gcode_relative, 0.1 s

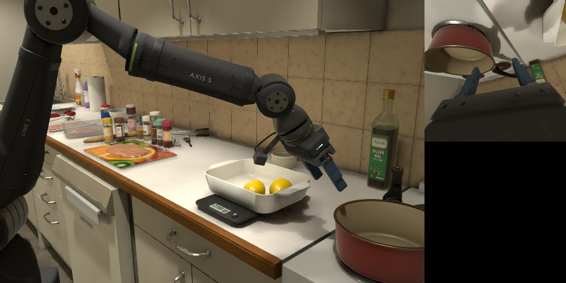R 694 136 148, 54 20 -82, -40 92 -4, 72. Camera 521 -623 430, -9 96 -26, 100 9 -2

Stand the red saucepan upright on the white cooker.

G91 G1 X-10.6 Y-1.3 Z5.7 A0.7 B0.0 C-0.7 S110.0
